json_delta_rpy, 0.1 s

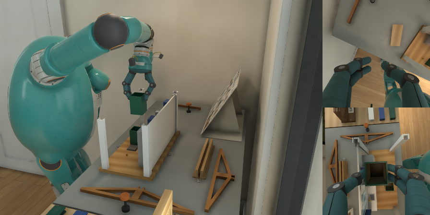R 315 -228 265, -12 -31 -94, -91 42 -2, 43, tips 0 -30 145, 12 30 146, -12 30 146. L 386 247 208, 1 0 -100, -2 -100 0, 22, tips 0 20 146, 12 -19 146, -12 -19 146. Base. Camera 293 -1201 584, 10 93 -35, 99 -11 -1

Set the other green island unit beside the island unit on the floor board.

{"right": {"position": {"x": -8.6, "y": 17.5, "z": -17.1}, "grip": 0.22}}
